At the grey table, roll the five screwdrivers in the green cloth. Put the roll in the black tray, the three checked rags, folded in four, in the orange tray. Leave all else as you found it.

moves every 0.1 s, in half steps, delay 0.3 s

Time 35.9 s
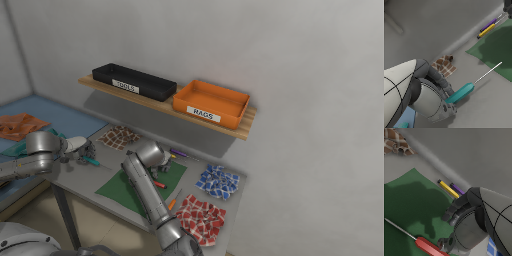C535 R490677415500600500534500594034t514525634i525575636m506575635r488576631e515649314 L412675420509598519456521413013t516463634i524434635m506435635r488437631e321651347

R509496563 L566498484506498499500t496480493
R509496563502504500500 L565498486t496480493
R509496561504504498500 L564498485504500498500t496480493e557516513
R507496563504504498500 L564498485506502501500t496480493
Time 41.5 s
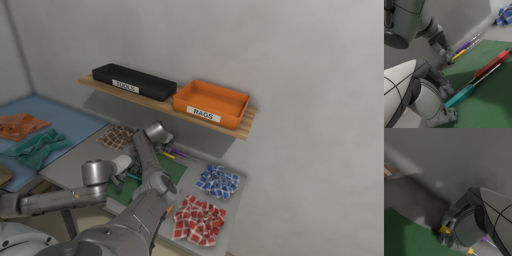C535 R489685454500600500539500592012t516534634i525563636m506562635r489560632e494628343 L459683409509595529459530414027t515471634i525428635m506428635r488427631e363665346

R500480496t502523492 L499478494i500498500
R498470496t502523492 L499468492t500501500
R501464490502500498500t502523492 L499466492e505494512
R508464483504500498500t502523492e531506487 L499472494e503494512
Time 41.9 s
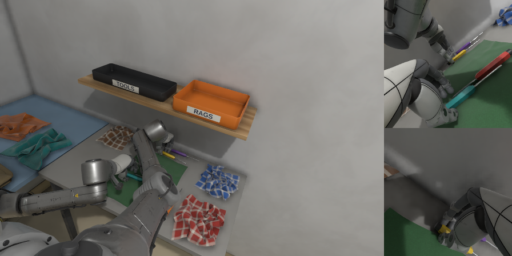C535 R490683454500600500539500592012t516534634i525563636m506562635r489560632e495628343 L459681409509595529459530414031t515473634i525425636m506425635r488425631e363665346

R518468473510500497500t502523492 L498482496e503496508
R525468464514498495500t502523492 Le504498504
R534472455515498493500t502523492
R545476450513500493500t502523492
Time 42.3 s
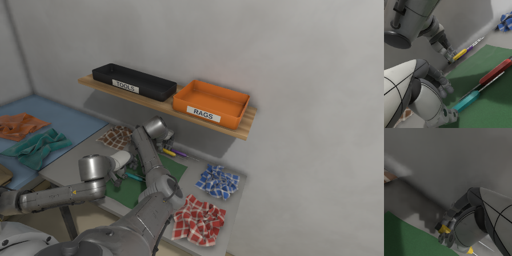C535 R491676452501600504539496592012t516534634i525563636m506562635r489560632e501630339 L459676408509595530459531414032t515473634i525425636m506425635r488425631e364664348

R559482445510500495500t502523492 L503498494500502500500
R573486440508500497500t502523492 L511498489500510502500
R582490437506500499500t502523492 L520496482498520504500
R582490437504500498500t502523492e566512435 L528494476497530506500
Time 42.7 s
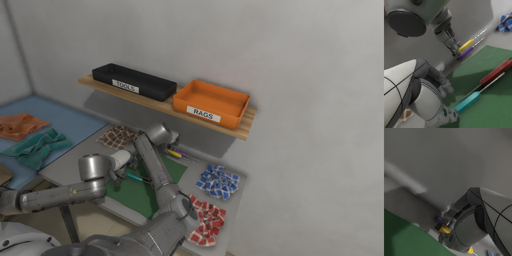C535 R500671442506599514539485591012t516534634i525563636m506562635r489560632e512638328 L459675408509595529459530414032t515473634i525425636m506425635r488425631e364664348

R582490439504500498500t502523492e566506437 L532494473497534508500
R582490439504500498500t502523492 L534494473495536508500
R582492437504500498500t502523492 L535494471495536506500
R582490437504500498500t502523492 L535492471495536506500
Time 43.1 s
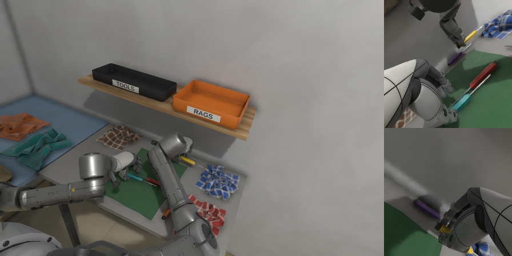C535 R517669430507598518538481590012t516534634i525563636m506562635r489560632e526642313 L464675403510596526442527423032t515473634i525425636m506425635r488425631e363661352

R580488437504500496500t502523492 L535494471495536506500
R580490439504500498500t502523492e550490430 L535494471495536508500
R580490439504500498500t502523492e550486430 L535494471495536508500
R582488439504500498500t502523492e546486430 L534492473495536506500
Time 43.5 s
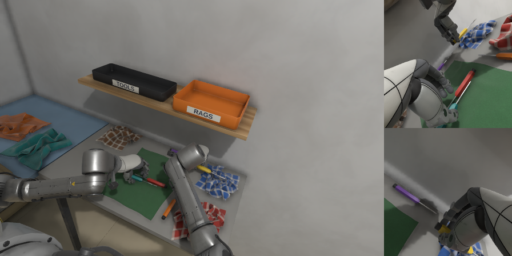C535 R534667417509597521538477590012t516534634i525563636m506562635r489560632e537643298 L472674397511597521423522440032t515473634i525425636m506425635r488425631e364658359

R571490444504500496500t502523492e538488437 L532494473495536506500
R556492457t502523492e526488452 L532494473495536506500
R532494473502500498500t502523492e517490471 L533494471495536506500
R513496487t502523492 L535494471494536505500
